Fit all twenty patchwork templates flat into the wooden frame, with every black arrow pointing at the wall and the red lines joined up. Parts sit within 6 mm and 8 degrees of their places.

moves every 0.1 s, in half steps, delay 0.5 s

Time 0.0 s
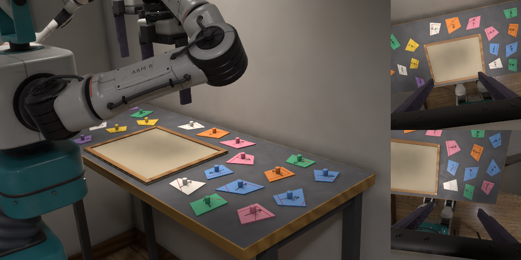C519 R479568496500600500559500419128e506535435 L453557574500600500559500419128e391521604

hold
B500500496
B500500486
B500500472
R501500498 L501500498 B500500458
L502500497 B500500447
B500500439
R499500497 B500500433
B500500429
B500500429
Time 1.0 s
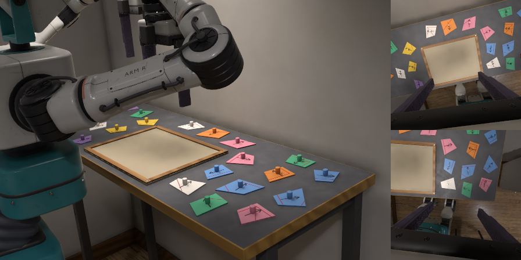C519 R480568490500600500554500416128e504535429 L458557570500600500554500416128e396521604

B500500432
B500500437
B500500445
B500500455
B500500467
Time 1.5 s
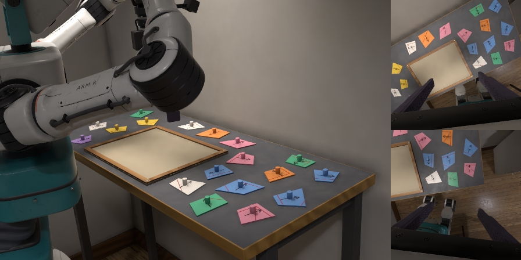C519 R478568466500600500531500405128e487535403 L477557549500600500531500405128e425521598

R501500503 L501500503 B500500480
B498500493
B490500500
B477500501
R496498500 B463500500
